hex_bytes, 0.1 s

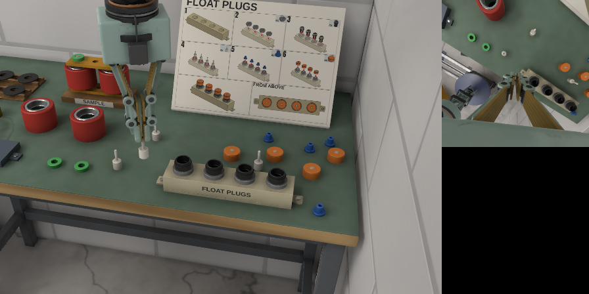R -149 523 790, -1 100 0, 97 1 25, 4. Base. Camera 661, 1 58 81, 100 -2 0

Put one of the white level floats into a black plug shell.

7C28E47D5800800800FFF800800800
